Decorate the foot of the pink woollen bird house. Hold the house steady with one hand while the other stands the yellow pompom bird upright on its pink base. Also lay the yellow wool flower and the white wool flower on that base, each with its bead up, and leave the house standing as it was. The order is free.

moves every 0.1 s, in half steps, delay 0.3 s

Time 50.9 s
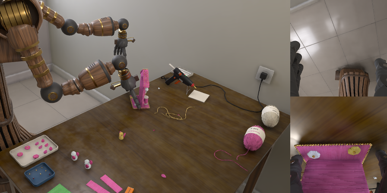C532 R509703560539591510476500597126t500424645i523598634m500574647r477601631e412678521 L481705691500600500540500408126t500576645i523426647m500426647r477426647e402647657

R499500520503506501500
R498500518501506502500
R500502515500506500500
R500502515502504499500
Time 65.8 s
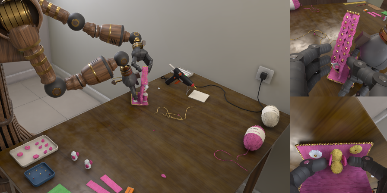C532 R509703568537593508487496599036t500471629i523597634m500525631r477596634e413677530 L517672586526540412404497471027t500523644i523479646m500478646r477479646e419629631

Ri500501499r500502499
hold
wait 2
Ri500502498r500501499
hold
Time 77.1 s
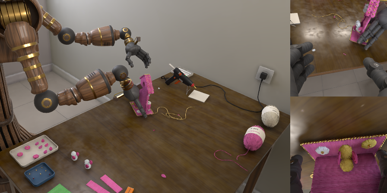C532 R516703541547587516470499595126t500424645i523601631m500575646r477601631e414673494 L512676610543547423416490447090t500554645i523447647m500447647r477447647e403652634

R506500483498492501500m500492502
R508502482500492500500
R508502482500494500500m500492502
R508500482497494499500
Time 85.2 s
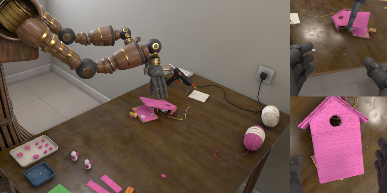C532 R534684544514591461526458413126t500424645i523574646m500574647r477574646e448653538 L512677610543547423416490447090t500554645i523447647m500447647r477447647e404652634

R504510490511506528500t500505502i500497501m500497501r500497501
R505510485513508532500t500502500i500498500m500498500r500498500
R504512488513508532500t500505502i500497501m500497501r500497501
R502514488511506528500t500499500i500501500m500501500r500501500
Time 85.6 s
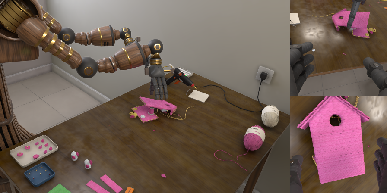C532 R534685544508592463527462412126t500426645i523572647m500572647r477572647e450652537 L512676610543547423416490447090t500554645i523447647m500447647r477447647e403652634

R500516489509506522500t500503501i500498500m500498500r500498500
R497520488505504513500t500499498i500500499m500501499r500500499
R496520491t500499499
R495518493
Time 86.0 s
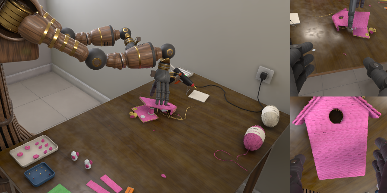C532 R535688541485594471529476407125t500428646i523571647m500571647r477571647e460639536 L512677610543547423416490447090t500554645i523447647m500447647r477447647e403652634

R496514495i500501500r500501500
hold
hold
hold
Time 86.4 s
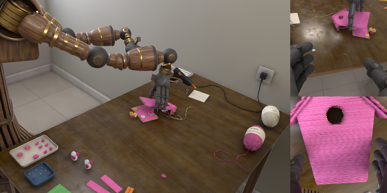C532 R534692539481594473529479407125t500428645i523570646m500571646r477570646e462636535 L512677610543547423416490447090t500554645i523447647m500447647r477447647e403652634

hold
Rt500504500i500496500m500495500r500496500
Rt500512500i500488500m500487500r500488500
Ri500488500m500488500r500488500
Rt500509500i500490500m500495500r500490500
Rt500499501i500502500m500500501r500502500
Rt500503502i500501501m500499501r500502501
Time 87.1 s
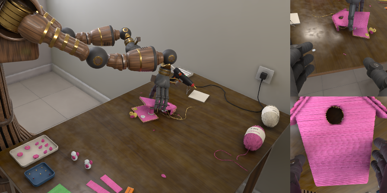C532 R534693539481594473528478407116t500432645i523566647m500565647r477566647e461637534 L512677610543547423416490447090t500554645i523447647m500447647r477447647e404652634

Rt500504502
Rt500506501i500496500m500495500r500496500
Ri500496500
Rr500496500
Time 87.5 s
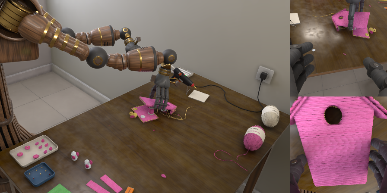C532 R534693539481594473529478407111t500433645i523563647m500562647r477563647e461637534 L512677610543547423416490447090t500554645i523447647m500447647r477447647e404652634

Rt500505501m500496501
R500498500
R502492499t500506501i500497501m500495501
R504482500497500499500
R506472504
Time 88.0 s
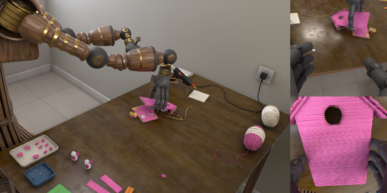C532 R534693539481594473529479407108t500435646i523561647m500560647r477561647e461637534 L512677610543547423416490447090t500554645i523447647m500447647r477447647e403652634

R506466504497500497500i500497500r500497500
R509462496497500497500
R510462483499498496500
R510476460506496498500
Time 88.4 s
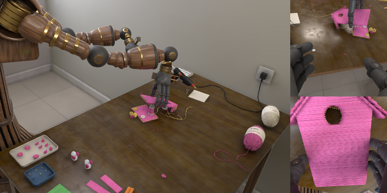C532 R535688540482594471528477407106t500436646i523560647m500560647r477560647e462635535 L512677610543547423416490447090t500554645i523447647m500447647r477447647e403652634

R506494439513496499500t500506500i500497500m500495500r500497500
R505504425516496498500
R503508421518494497500
R499508421516494498500
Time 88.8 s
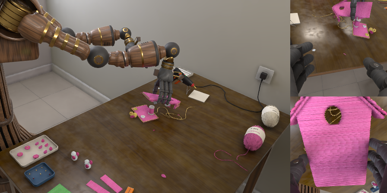C532 R537683534484595473530478407104t500436646i523559647m500559647r477559647e463635532 L512677611543547423416490447090t500554645i523447647m500447647r477447647e404652634

R493506423516494498500
R489506423516494498500
R486506422514496499500
R483506425513496499500t500506501i500496500m500495501r500496501
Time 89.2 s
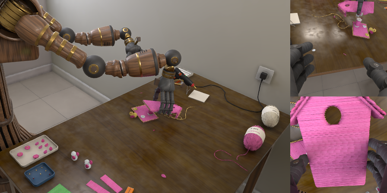C532 R537684517487598484533489406102t500437645i523558647m500557647r477558646e461639517 L512677610543547423416490447090t500554645i523447647m500447647r477447647e404652634

R481506430513496499500
R481504436511496500500
R483506442510496498500
R486510449510496498500
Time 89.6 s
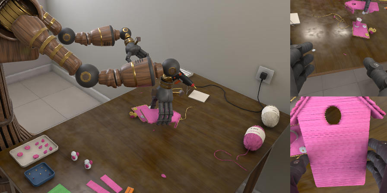C532 R534686501488599494537499407101t500438645i523557647m500557647r477557647e457642500 L512677610543547423416490447090t500554645i523447647m500447647r477447647e404652634

R487516456510498498500
R489522468506500500500
R491528478503500501500t500507501m500496500
R496526489
